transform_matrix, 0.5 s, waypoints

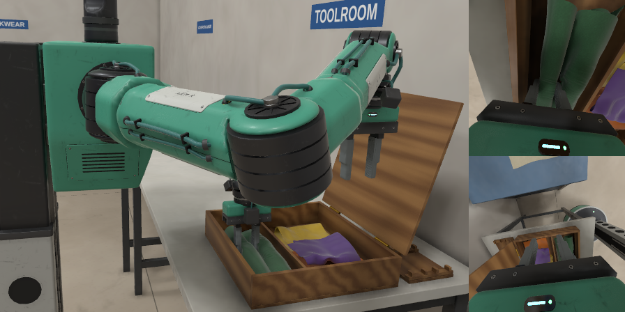R 482 -381 1165, 1 0 -100, -100 -1 -1, 40. L 378 -100 891, 0 -10 -100, 100 0 0, 31. Base. Camera 36 -1050 1378, 29 92 -24, 96 -29 4
right matrix: 0.014 -1.000 0.008 0.482 -1.000 -0.014 -0.001 -0.381 0.001 -0.008 -1.000 1.165; gripper: 0.040
left matrix: -0.002 1.000 0.002 0.378 0.995 0.002 -0.100 -0.100 -0.100 0.002 -0.995 0.891; gripper: 0.031
base: 0.000 0.000 0.000

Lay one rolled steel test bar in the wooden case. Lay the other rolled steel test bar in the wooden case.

right matrix: 0.014 -1.000 0.007 0.481 -1.000 -0.014 -0.001 -0.381 0.001 -0.007 -1.000 1.166
left matrix: -0.006 1.000 0.009 0.374 0.999 0.006 -0.042 -0.101 -0.042 0.009 -0.999 0.883; gripper: 0.021
